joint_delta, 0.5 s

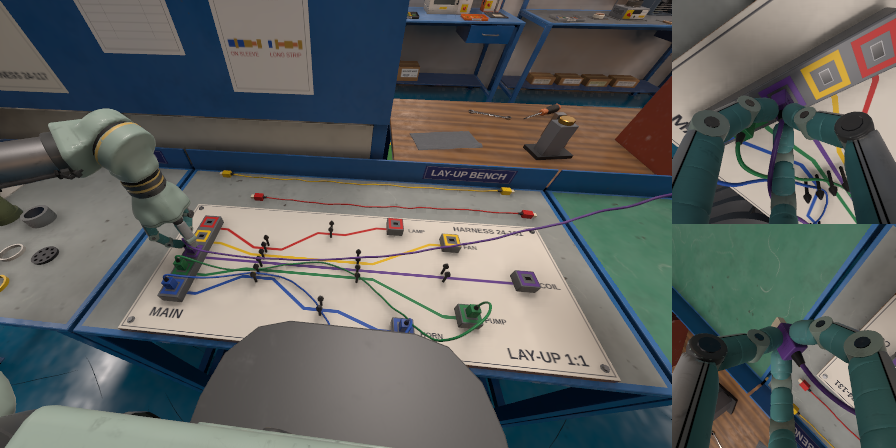R joints 151 59 -139 105 -144 138 66, 407 -522 1119, 0 -56 -83, 0 83 -56, 10, tips 0 -10 144, 14 5 144, -13 5 145. L joints 108 69 -113 116 -117 99 16, 408 370 898, -1 0 -100, 100 1 -1, 7, tips 0 7 145, 12 -7 147, -12 -7 147. Torso joints 308. Base. Camera 98 6 1341, 66 7 -75, 10 -99 0

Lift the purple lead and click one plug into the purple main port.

R462560492516465452526490t500499500i480497489m520498490 L513486509479507517488517t500513502i505497500m494497500 B500500500
